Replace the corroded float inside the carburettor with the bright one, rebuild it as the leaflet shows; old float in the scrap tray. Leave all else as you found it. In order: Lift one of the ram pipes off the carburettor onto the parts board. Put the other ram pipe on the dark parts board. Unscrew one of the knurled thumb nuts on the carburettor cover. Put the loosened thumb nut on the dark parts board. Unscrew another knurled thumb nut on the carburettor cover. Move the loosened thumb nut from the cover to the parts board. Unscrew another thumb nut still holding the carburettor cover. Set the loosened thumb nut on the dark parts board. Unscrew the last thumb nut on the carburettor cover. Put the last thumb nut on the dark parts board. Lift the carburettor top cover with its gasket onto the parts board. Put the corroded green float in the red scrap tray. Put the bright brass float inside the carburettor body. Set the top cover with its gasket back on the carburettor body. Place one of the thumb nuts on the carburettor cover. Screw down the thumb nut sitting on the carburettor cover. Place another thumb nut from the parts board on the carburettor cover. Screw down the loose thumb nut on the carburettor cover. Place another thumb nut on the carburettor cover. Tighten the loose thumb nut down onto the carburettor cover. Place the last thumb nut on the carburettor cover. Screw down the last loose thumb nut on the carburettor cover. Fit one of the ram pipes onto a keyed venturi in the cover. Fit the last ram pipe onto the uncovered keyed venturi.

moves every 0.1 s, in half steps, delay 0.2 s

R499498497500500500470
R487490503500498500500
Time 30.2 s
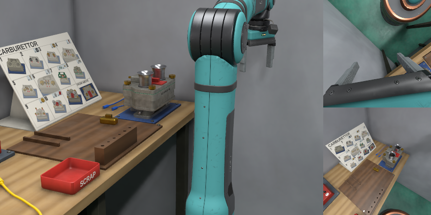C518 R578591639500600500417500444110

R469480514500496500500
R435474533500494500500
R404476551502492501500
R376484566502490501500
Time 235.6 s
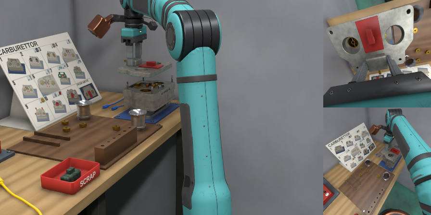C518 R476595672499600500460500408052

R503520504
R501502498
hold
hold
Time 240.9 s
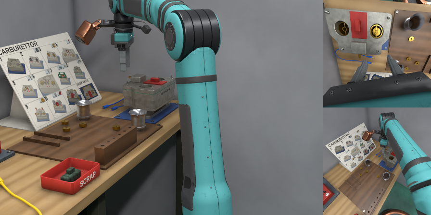C518 R465596662501600500494500400045

R397518383499432502500
R404542391497432501500
R419578407497432501500
R436608426497434501500
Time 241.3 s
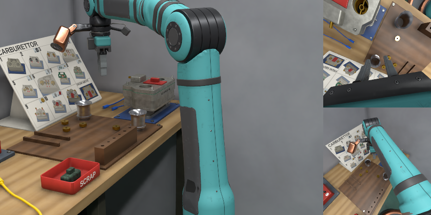C518 R448597642501600501533501406038

R459626448499436502500
R476626468499442502500
R490608484499454502500
R496582494500468500500
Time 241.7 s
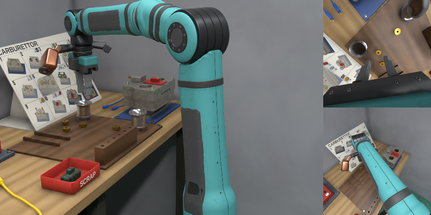C518 R436613628501600500567500426038

R500546496500482500500
hold
R501504498
hold
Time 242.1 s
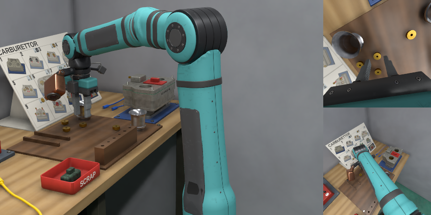C518 R434629626500600500582500443038

hold
hold
R503496499
hold
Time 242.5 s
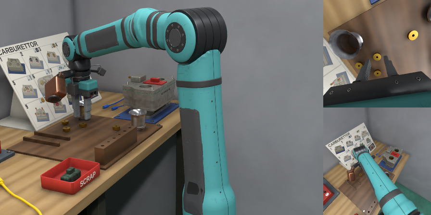C518 R434629626500600500583500444038

R504496500
hold
R502498501
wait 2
R501510498
